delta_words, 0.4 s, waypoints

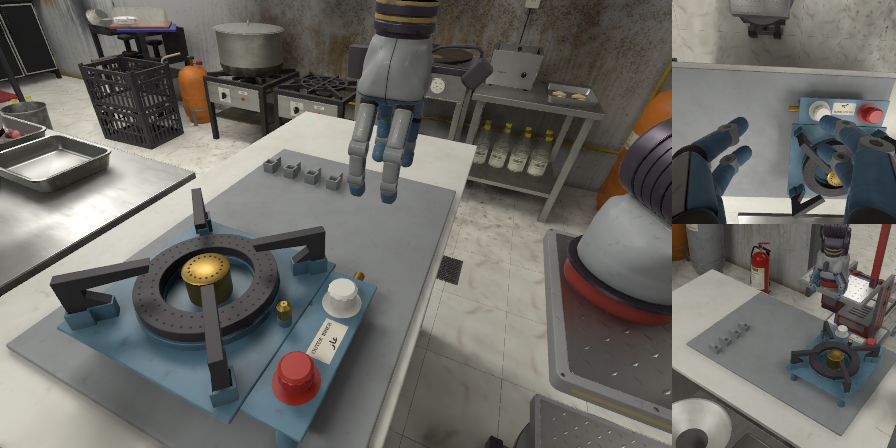R 68 201 388, 0 100 -1, -35 -1 -94, 78, tips 19 -47 146, 18 47 147, -18 47 146, -18 -47 146. Base. Camera 417, 3 59 80, 100 -4 0

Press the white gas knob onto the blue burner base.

done
